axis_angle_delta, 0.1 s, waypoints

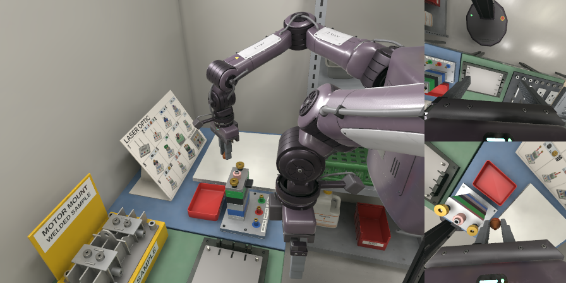R 495 -307 187, 1 0 -100, 57 -82 0, 24. L 323 131 303, 0 0 -100, 0 100 0, 110. Base. Camera 387 491 782, 15 -82 -56, -99 -12 -9

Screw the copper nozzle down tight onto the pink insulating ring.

right position: -1.8 4.2 2.2; rotation: 0.00 0.08 1.00 9.0; gripper: 0.0
left position: 0.0 0.1 0.0; rotation: -0.56 -0.83 0.03 0.1
base: 0.0 0.0 0.0
